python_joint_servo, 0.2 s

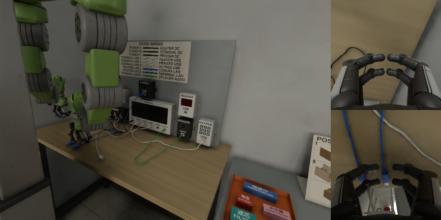R joints -66 6 27 65 140 123 -66, 252 212 871, -5 0 -100, 0 -100 0, 25, tips 19 -21 131, 18 21 130, -18 21 131, -18 -21 131. L joints 53 -3 50 53 139 123 4, 360 560 922, 4 1 -100, -17 99 0, 3, tips 19 10 131, 18 -10 130, -18 -10 130, -18 9 131. Torso joints 819. Base. Camera -247 -581 1336, 85 46 -28, 49 -87 6
right.servo_j([-1.150, 0.103, 0.476, 1.128, 2.445, 2.140, -1.156])
right.gripper.move(0.025)
right.move_thumb(0.019, -0.021, 0.131)
right.move_index(0.018, 0.021, 0.130)
right.move_middle(-0.018, 0.021, 0.131)
right.move_ring(-0.018, -0.021, 0.131)
left.servo_j([0.931, -0.045, 0.880, 0.929, 2.429, 2.147, 0.074])
left.gripper.move(0.003)
left.move_thumb(0.019, 0.010, 0.131)
left.move_index(0.018, -0.010, 0.130)
left.move_middle(-0.018, -0.010, 0.130)
left.move_ring(-0.018, 0.009, 0.131)
torso.move(0.819)
base.move(0.000, 0.000, 0.000)

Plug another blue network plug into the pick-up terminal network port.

right.servo_j([-1.154, 0.134, 0.433, 1.088, 2.486, 2.066, -1.193])
right.move_middle(-0.018, 0.020, 0.131)
left.move_index(0.018, -0.009, 0.131)
left.move_middle(-0.018, -0.009, 0.131)
left.move_ring(-0.018, 0.010, 0.131)
